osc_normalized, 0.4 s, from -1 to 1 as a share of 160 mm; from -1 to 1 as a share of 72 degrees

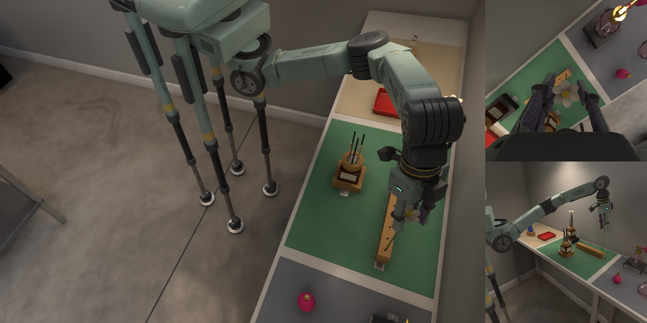R 812 -178 222, 18 -7 -98, -31 -95 1, 38. Base. Camera 830 -571 868, -47 36 -81, 73 68 -12

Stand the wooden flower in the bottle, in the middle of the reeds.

[-0.108, 0.101, 0.396, 0.000, 0.000, 0.000, 0.41, 0.000, 0.000, 0.000]
